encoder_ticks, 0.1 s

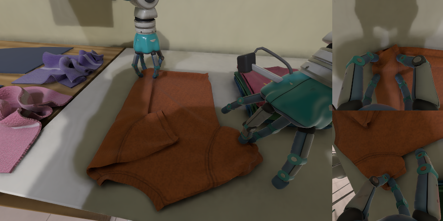R joints 64 53 -82 126 -104 60 -26, 305 -119 38, -11 33 -94, 32 -88 -34, 0, tips 0 -3 124, 75 0 122, 0 9 125, -76 0 122. L joints 77 25 -81 57 -95 75 2, 563 135 17, 0 1 -100, 71 -71 -1, 52, tips 0 33 123, 33 0 123, 0 -33 123, -33 0 123. Torso joints 410. Base. Head 9 46. Camera 157 12 243, 69 10 -72, 15 -99 0
2775,2656,1118,3476,866,2732,1752,0,0,-3,124,75,0,122,0,9,125,-76,0,122,2919,2336,1126,2693,966,2903,2066,52,0,33,123,33,0,123,0,-33,123,-33,0,123,410,0,0,2048,2146,2569

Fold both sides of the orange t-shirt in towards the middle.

2798,2637,1118,3483,857,2766,1795,0,0,20,106,76,0,122,0,-25,96,-75,0,122,2919,2336,1126,2692,966,2902,2066,53,0,33,123,34,0,123,0,-34,123,-33,0,123,410,0,0,2048,2146,2569
